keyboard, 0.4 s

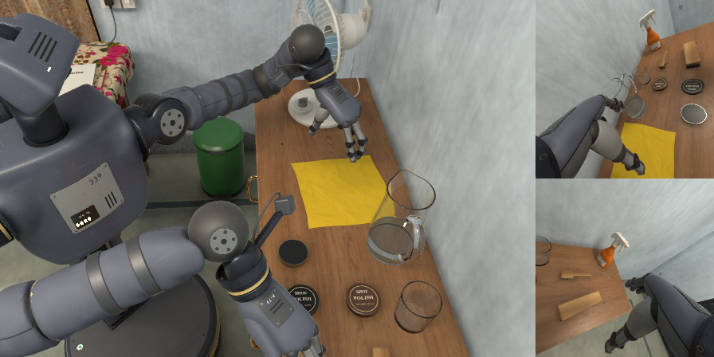R 30 596 225, 0 100 0, 74 0 -67, 96, tips 15 -12 123, 21 106 124, 4 106 125, -13 107 122, -28 104 102. L 146 611 670, 0 100 0, -74 0 67, 96, tips 15 12 123, 23 -106 124, 6 -106 125, -10 -40 68, -22 -38 61. Camera 859, 0 74 68, 100 0 0

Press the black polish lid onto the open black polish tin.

L> d3 f15 s11 q1 j1
